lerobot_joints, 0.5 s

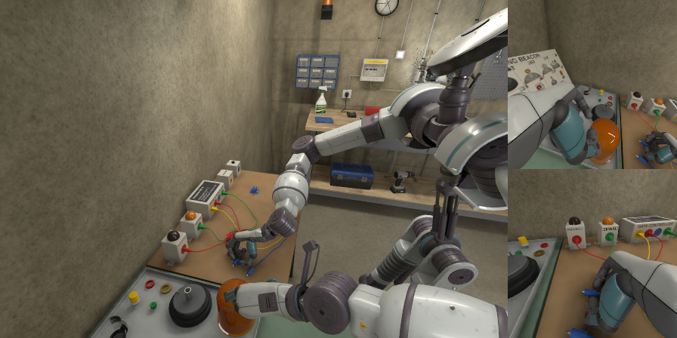R joints 72 20 -95 96 12 -74 137, 694 124 -1, 29 45 -85, 83 -55 -1, 11, tips 24 36 133, 26 81 135, 9 55 93. L joints 62 90 -68 119 61 -24 79, 601 397 220, 22 -60 -77, -94 -34 0, 11, tips 24 -36 133, 26 -81 135, 8 -54 93. Torso joints 548. Base. Camera 543 801 803, 10 -87 -49, -99 -11 -1
{"right_j1.pos": 71.9, "right_j2.pos": 20.3, "right_j3.pos": -95.0, "right_j4.pos": 96.4, "right_j5.pos": 11.7, "right_j6.pos": -73.9, "right_j7.pos": 137.2, "right_grip.pos": 9, "right_thumb_x.pos": 24.4, "right_thumb_y.pos": 36.2, "right_thumb_z.pos": 132.9, "right_index_x.pos": 26.1, "right_index_y.pos": 80.8, "right_index_z.pos": 135.3, "right_middle_x.pos": 8.8, "right_middle_y.pos": 54.7, "right_middle_z.pos": 92.7, "left_j1.pos": 62.2, "left_j2.pos": 90.1, "left_j3.pos": -68.3, "left_j4.pos": 119.3, "left_j5.pos": 61.4, "left_j6.pos": -24.4, "left_j7.pos": 78.7, "left_grip.pos": 10, "left_thumb_x.pos": 23.6, "left_thumb_y.pos": -35.8, "left_thumb_z.pos": 133.3, "left_index_x.pos": 26.2, "left_index_y.pos": -80.8, "left_index_z.pos": 135.4, "left_middle_x.pos": 8.5, "left_middle_y.pos": -54.2, "left_middle_z.pos": 92.6, "t1.pos": 548.2, "forward.pos": 0.0, "left.pos": 0.0, "turn_left.pos": 0.0}

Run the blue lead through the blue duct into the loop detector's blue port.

{"right_j1.pos": 71.9, "right_j2.pos": 20.3, "right_j3.pos": -95.0, "right_j4.pos": 96.3, "right_j5.pos": 11.7, "right_j6.pos": -73.9, "right_j7.pos": 137.2, "right_grip.pos": 1, "right_thumb_x.pos": 24.4, "right_thumb_y.pos": 41.2, "right_thumb_z.pos": 132.9, "right_index_x.pos": 26.8, "right_index_y.pos": 71.3, "right_index_z.pos": 135.4, "right_middle_x.pos": 8.8, "right_middle_y.pos": 54.7, "right_middle_z.pos": 92.8, "left_j1.pos": 62.2, "left_j2.pos": 90.0, "left_j3.pos": -68.3, "left_j4.pos": 119.3, "left_j5.pos": 61.4, "left_j6.pos": -24.4, "left_j7.pos": 78.6, "left_grip.pos": 10, "left_thumb_x.pos": 23.6, "left_thumb_y.pos": -35.9, "left_thumb_z.pos": 133.2, "left_index_x.pos": 25.4, "left_index_y.pos": -81.5, "left_index_z.pos": 135.2, "left_middle_x.pos": 8.5, "left_middle_y.pos": -54.7, "left_middle_z.pos": 92.3, "t1.pos": 548.1, "forward.pos": 0.1, "left.pos": -0.1, "turn_left.pos": 0.0}
